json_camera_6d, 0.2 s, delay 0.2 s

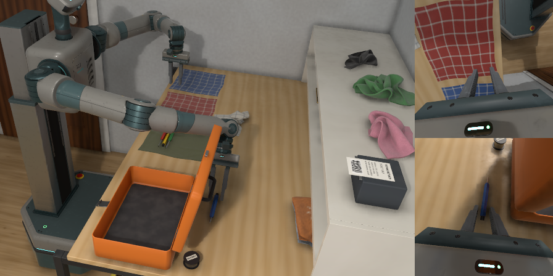R 33 218 1524, -15 99 0, -98 -15 11, 34. L -164 -290 2096, -7 82 57, -98 -15 11, 36. Base. Camera 1068, 6 -82 -57
{"right": {"position": [0.033, 0.218, 1.524], "rotation": [-0.112, -0.019, -0.994, -0.982, -0.152, 0.113], "gripper": 0.034}, "left": {"position": [-0.164, -0.290, 2.096], "rotation": [-0.178, 0.549, -0.816, -0.982, -0.155, 0.110], "gripper": 0.036}, "base": [0.000, 0.000, 0.000]}

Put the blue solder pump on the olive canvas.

{"right": {"position": [0.033, 0.220, 1.525], "rotation": [-0.114, -0.014, -0.993, -0.982, -0.151, 0.115], "gripper": 0.000}, "left": {"position": [-0.164, -0.290, 2.096], "rotation": [-0.178, 0.550, -0.816, -0.982, -0.155, 0.110], "gripper": 0.036}, "base": [0.000, 0.000, 0.000]}
